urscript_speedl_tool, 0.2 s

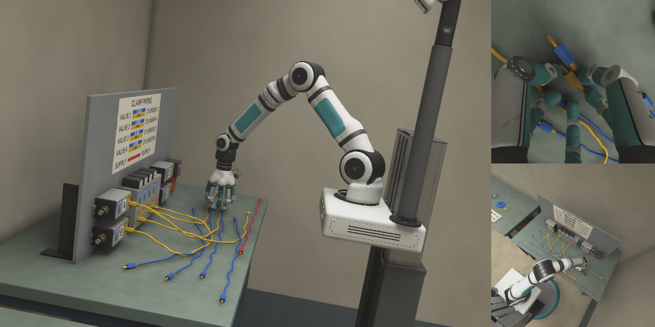R -26 541 1902, 0 100 1, 0 1 -100, 39, tips 0 -34 146, 23 -8 147, 14 20 147, -14 20 147, -23 -8 146. Base. Camera 565, 3 19 98, 99 -15 0

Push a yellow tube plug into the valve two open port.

speedl(in_tool([0.016, 0.008, -0.009, 0.10, -0.02, -0.04]), a=5)
rq_move(192)
set_thumb([0.000, 0.000, 0.000])
set_index([0.000, 0.000, 0.000])
set_middle([0.000, 0.000, 0.000])
set_ring([0.000, 0.000, 0.000])
set_little([0.000, 0.000, 0.000])
set_base([0.000, 0.000, 0.00])
